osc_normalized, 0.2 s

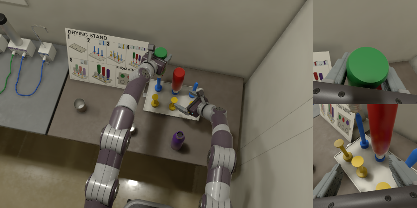R 692 -49 957, 47 67 -58, 82 -57 0, 94. L 805 88 1145, 83 -27 -48, -31 -95 0, 59. Base. Camera 154 9 2193, 37 5 -93, 19 -98 2

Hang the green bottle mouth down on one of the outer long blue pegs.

[0.000, 0.000, 0.000, 0.000, 0.000, 0.000, -0.99, 0.002, 0.005, -0.159, 0.001, -0.005, 0.000, -0.14, 0.000, 0.000, 0.000]
